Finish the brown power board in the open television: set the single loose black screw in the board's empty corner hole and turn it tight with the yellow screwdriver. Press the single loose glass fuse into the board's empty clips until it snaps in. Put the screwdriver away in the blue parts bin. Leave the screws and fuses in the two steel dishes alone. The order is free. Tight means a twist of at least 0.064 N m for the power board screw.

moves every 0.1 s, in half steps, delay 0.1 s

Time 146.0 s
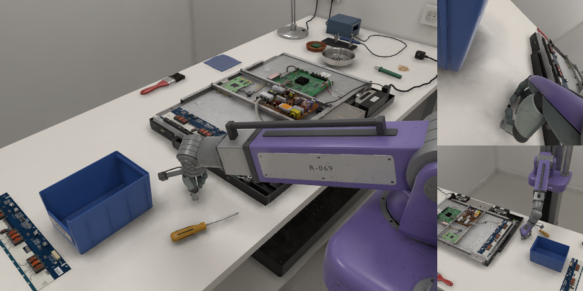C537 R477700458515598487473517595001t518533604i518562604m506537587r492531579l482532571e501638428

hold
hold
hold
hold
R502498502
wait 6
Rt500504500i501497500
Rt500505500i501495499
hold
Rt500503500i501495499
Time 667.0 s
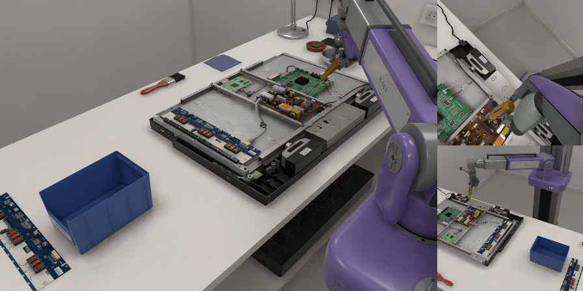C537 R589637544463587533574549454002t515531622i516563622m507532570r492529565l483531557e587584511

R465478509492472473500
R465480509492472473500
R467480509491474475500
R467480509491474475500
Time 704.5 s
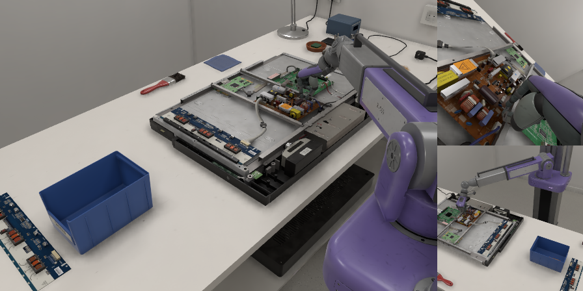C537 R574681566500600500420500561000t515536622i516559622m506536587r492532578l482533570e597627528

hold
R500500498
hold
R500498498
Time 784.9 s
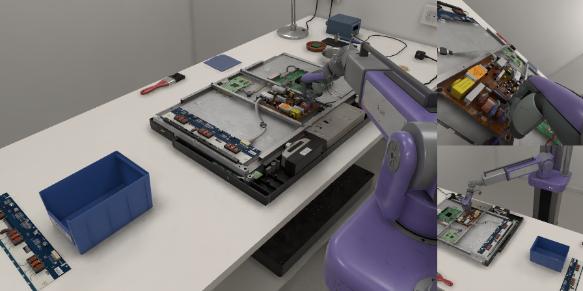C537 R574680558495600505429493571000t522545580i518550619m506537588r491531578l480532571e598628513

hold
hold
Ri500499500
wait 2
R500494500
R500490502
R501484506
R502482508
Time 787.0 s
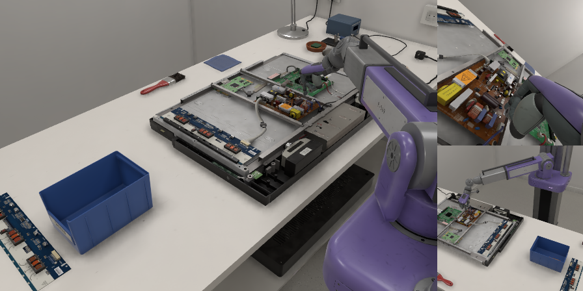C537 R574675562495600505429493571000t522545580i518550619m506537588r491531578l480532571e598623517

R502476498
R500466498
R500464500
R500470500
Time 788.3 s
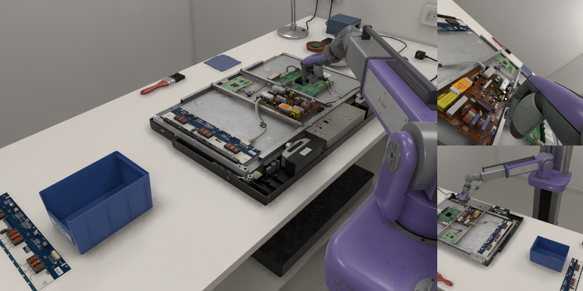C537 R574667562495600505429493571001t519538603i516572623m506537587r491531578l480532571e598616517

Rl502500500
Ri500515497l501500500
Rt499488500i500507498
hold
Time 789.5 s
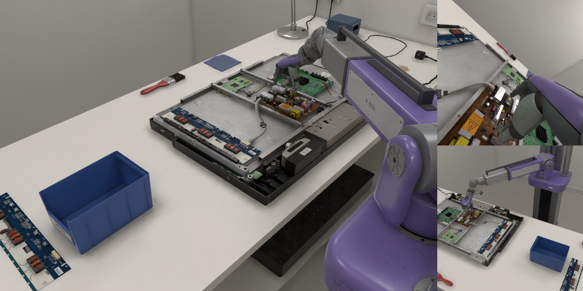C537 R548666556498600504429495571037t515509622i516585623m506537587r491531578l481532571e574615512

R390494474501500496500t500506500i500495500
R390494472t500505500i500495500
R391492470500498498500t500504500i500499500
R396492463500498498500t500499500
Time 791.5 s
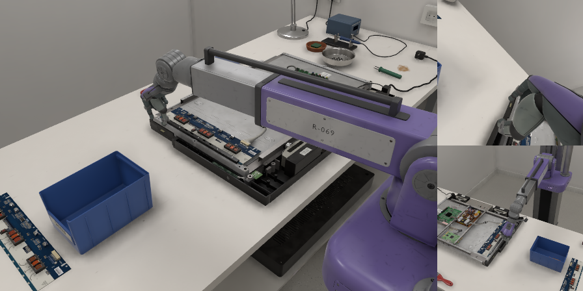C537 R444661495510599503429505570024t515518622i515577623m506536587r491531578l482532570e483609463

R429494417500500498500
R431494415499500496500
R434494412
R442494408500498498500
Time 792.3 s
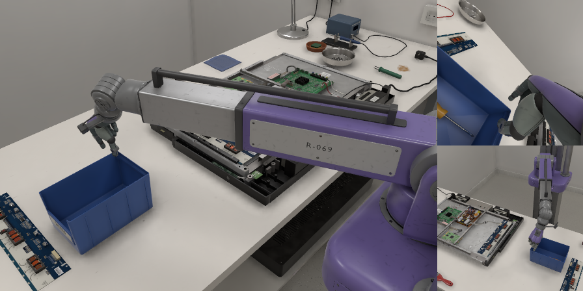C537 R419660458515599503429509570024t515518622i515577623m506536587r491531578l482532570e457606431

R454494401500500498500
R454494399499500496500
R456496401
R461502414498498498500
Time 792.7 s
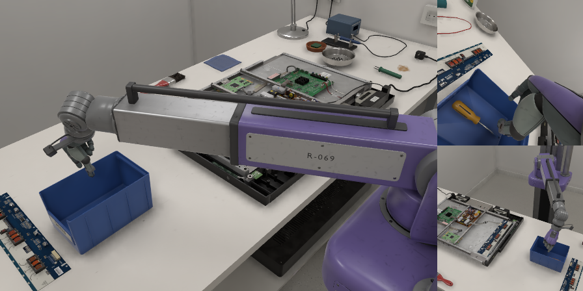C537 R408659434517598503429510570024t515518622i515577623m506536587r491531578l482532570e447606413

R469508431498498498500
R480516453
R490522473
R498514490
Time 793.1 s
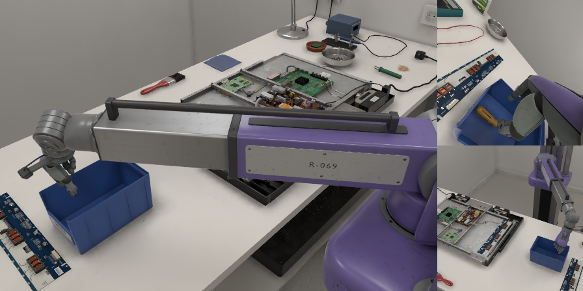C537 R404663426518598502429511569024t515518622i515577623m506536587r491531578l482532570e442609404

hold
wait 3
R504498501
R505498503
hold
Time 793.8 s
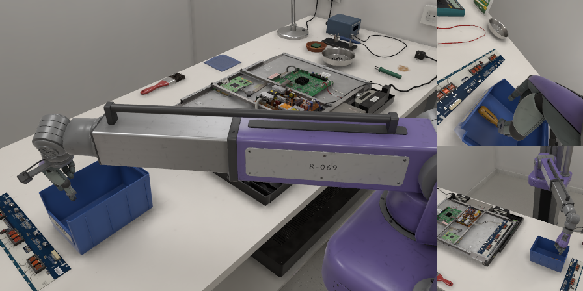C537 R404663425518598502429512569024t515518622i515577623m506536587r491531578l482532570e442609404

hold
hold
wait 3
R502508500
R502524500500502500500
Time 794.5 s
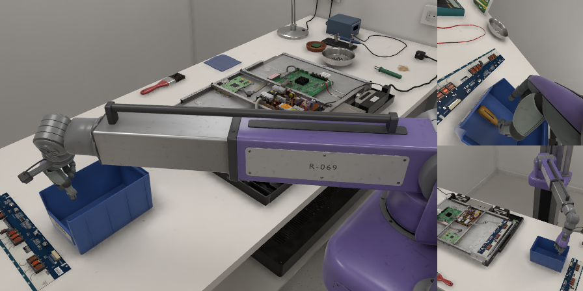C537 R404664426518598502429512569024t515518622i515577623m506536587r491531578l482532570e442610404

R502540502
R502550502500502500500
R502556502500502498500
R502554500
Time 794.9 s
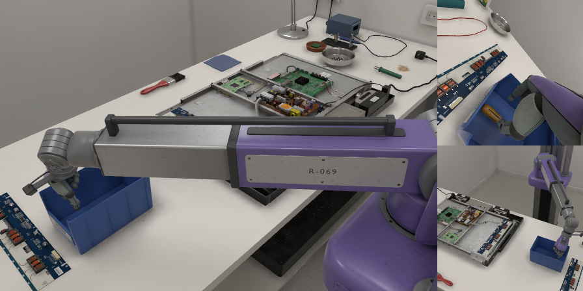C537 R404675426519598502430512570024t515518622i515577623m506536587r491531578l482532570e441619404

R502556500
R502554500
R502548502
R502538502
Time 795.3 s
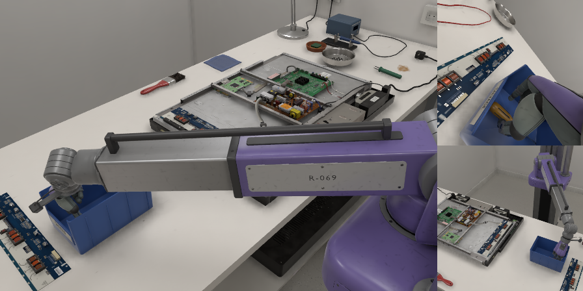C537 R404687426519598502430513570024t515518622i515577623m506536587r491531578l482532570e441629404

R502528502
R502518500
R504508499
hold
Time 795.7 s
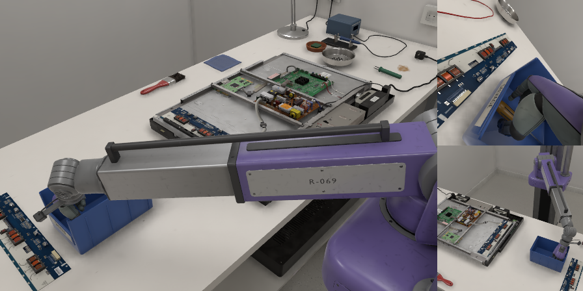C537 R404692426519598502430512571024t515518622i515577623m506536587r491531578l482532570e441633404

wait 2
R502500502
R500504500
R500506500
R502506500500502502500
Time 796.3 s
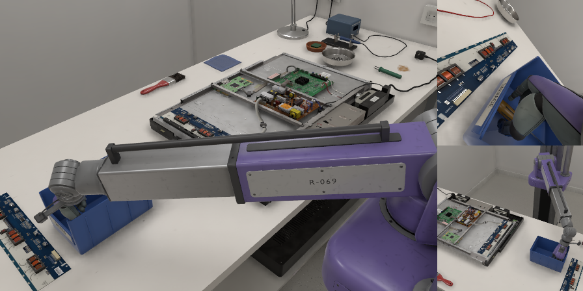C537 R404693426519598502430512571024t515518622i515577623m506536587r491531578l482532570e440634404

R502504502
R502504500
R500504500
R502504500
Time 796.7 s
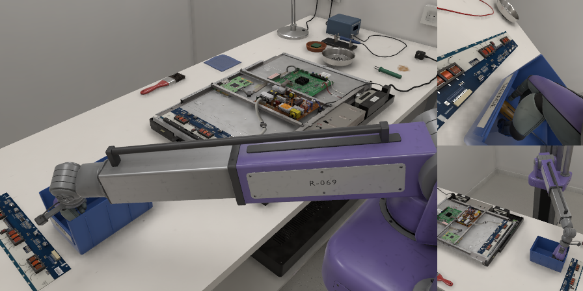C537 R403694426519598502431512571024t515518622i515577623m506536587r491531578l482532570e441636404

hold
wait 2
Rt500503500i500502500
Rt500504500i499500500
Rt500504500
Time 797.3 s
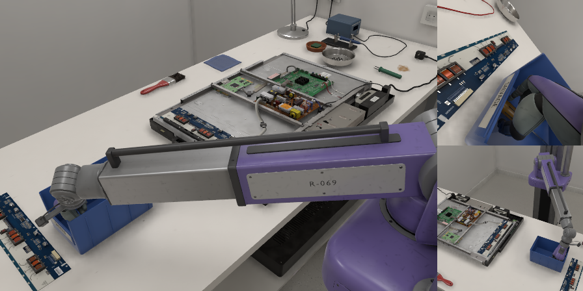C537 R404695426519598502431512571022t515520622i515578623m506536587r491531578l482532570e441636404

Rt500504500i500501500
Rt499504500i500502500
hold
Rt500503500i500506500
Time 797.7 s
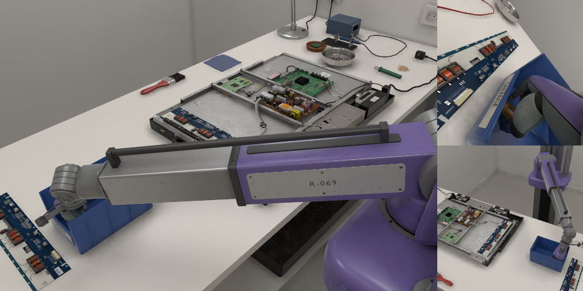C537 R404695426519598502431512571019t515524622i515580623m506536587r491531578l482532570e441636404

Rt500504500
hold
Rt500504500
Rt500503500
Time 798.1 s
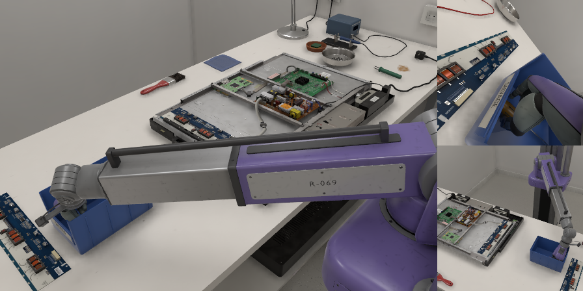C537 R404695426519598502431512571017t515528622i515584623m506536587r491531578l482532570e441636404

Rt500503500
Rt500503500
Rt500503500
Rt500503500
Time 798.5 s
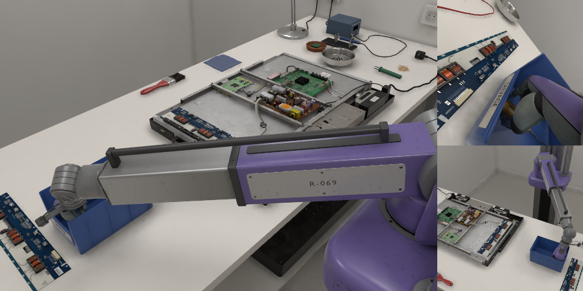C537 R404695426519598502431512571014t515531622i515584623m506536587r491531578l482532570e441636404

Rt500503500
Rt500503500
Rt500503500
Rt500503500
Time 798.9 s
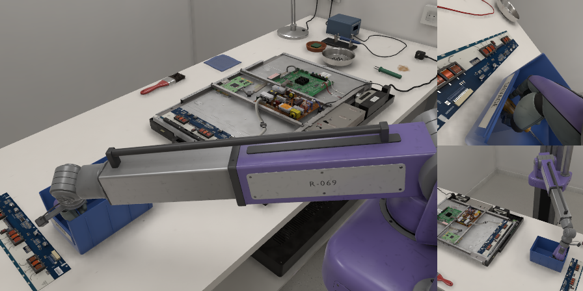C537 R404695426519598502431512571011t515535622i515584623m506536587r491531578l482532570e441636404

Rt500503500
hold
Rt500502500
hold
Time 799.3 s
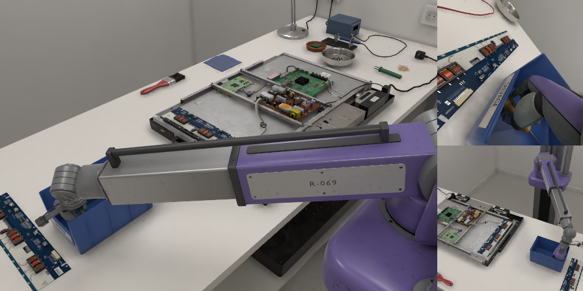C537 R404695426519598502431512571008t516537622i515584623m506536587r491531578l482532570e441636404

Rt500503500
hold
Rt499503500
Rt499503500
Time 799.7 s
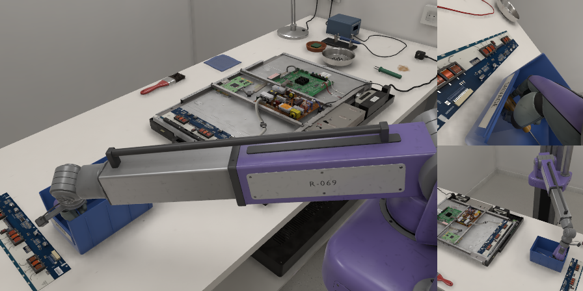C537 R404695426519598502431512571007t516539622i515584623m506536587r491531578l482532570e441636404

hold
Rt500504499
Rt500504499
Rt500503498i500497500m500499499
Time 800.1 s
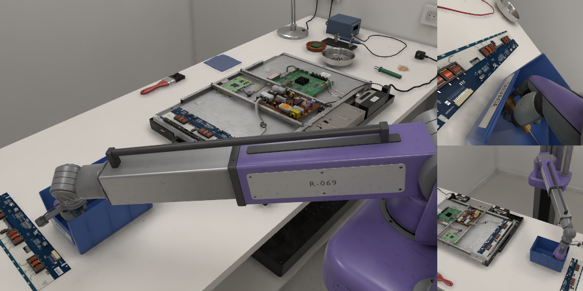C537 R404695426519598502431512571005t515540623i515585623m506537587r491531578l482532570e441636404

Rt500504498i500495501m500498496r500499497l501500497
Rr500499496
Rt501510496i501490500m500498496r500499496l502499496
Rt501516493i501484500m500498496r500499496l502499496
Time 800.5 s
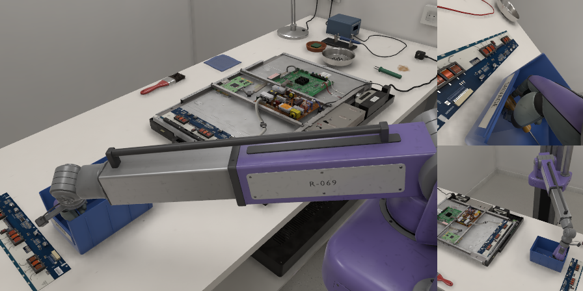C537 R403695426519598502431512571003t516541622i515581623m506536585r492530575l482532567e441636404

Rt502517492i501483499m501498496r500499496l502500496
Ri501485499m501498496r500499496l501500496
Ri501486499m501498496r500499496l501500496
Rm500498496r500499496l501500496
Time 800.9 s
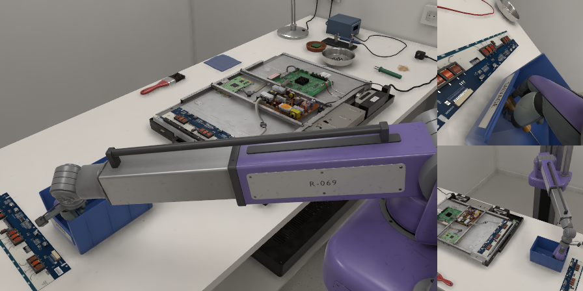C537 R404695426519598502431512571000t516541621i515579623m507535583r492529570l483531561e441636404

Rm500498496r500499496l501500496
Rm500499496r500499496
Rt501509497i501493500m500499498r500500499l500500499
R500496502t500499500i500499500m500500501r500501502l500500502
R500494502i500501500
hold
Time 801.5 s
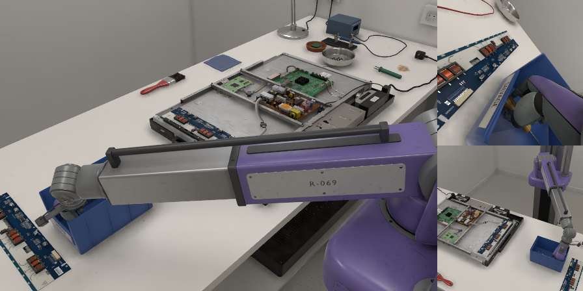C537 R403695426519598502431512571002t516540622i516579623m507535581r492529568l483531559e440636404

Rt500500499i500501500
Ri500501500
Rt500496500i500504500
Rt500497500
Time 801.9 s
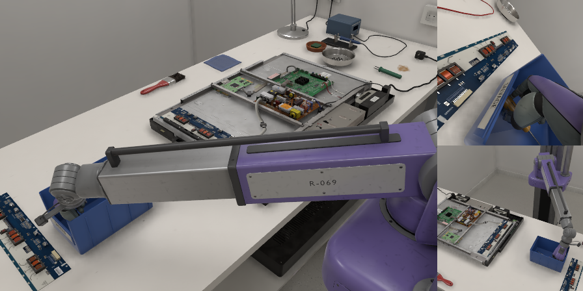C537 R403694426519598502431512571004t516539621i516581623m507535582r492529570l483531560e440636404

R501498504503504503500t500494501m500501502r500500502l500500502
R497496507505508505500t500491500m500501503r500500504l499501505
R496496509508508507500t499488500m500501504r500500505l499500505
R497498507507506505500t499487500i499499500r500501503
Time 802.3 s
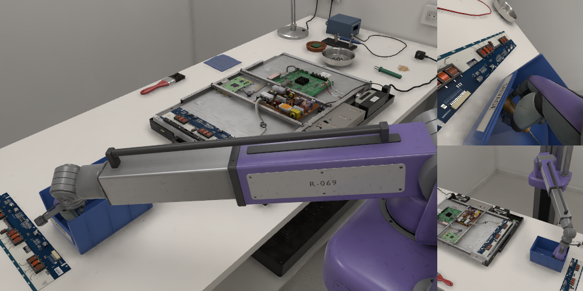C537 R402694427516599504434507574016t516529622i516584623m507535585r492529573l482531564e440637403

R499498506505504503500r499502504l500501506
R501498504503504503500i499498500m500501501l500501506
Ri500498500
R502498500i500497500r500500501
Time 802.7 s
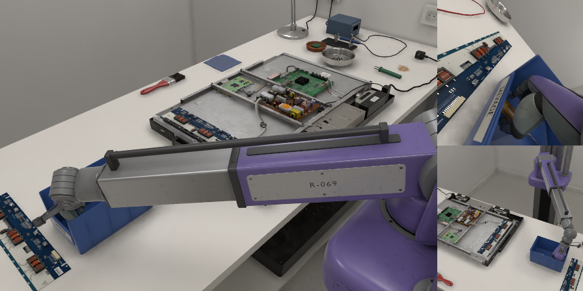C537 R402694428514599506436504576024t515521622i515582623m507536586r491531578l482532569e440637403

Ri500497500l500501501
Ri500497500
Ri500497500
Ri500497500
Rt500499500i500499500
Rt500502500i500497500
Rt500504500i500495500
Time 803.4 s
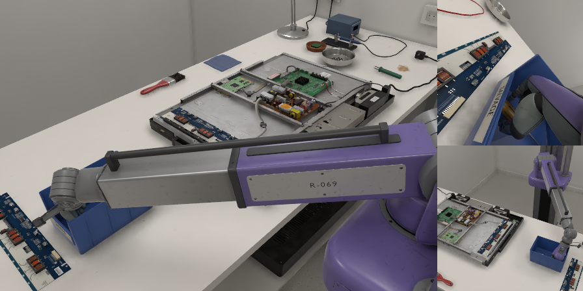C537 R402694428514599506435504576022t515520622i515577623m507536587r491531578l482532570e440637403

hold
Rt500504500i500495500
Rt500504500i500495500
Rt500504500i500495500
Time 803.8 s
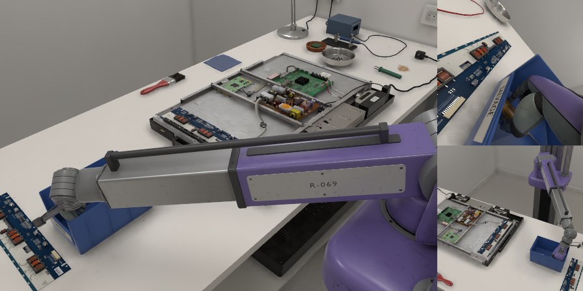C537 R402694428514599506435504576014t515525622i515571623m507536587r491531578l482532570e440637403

Rt500504500i500494500
Rt500504500i500494499
Rt500504500i500494499
Rt501504499
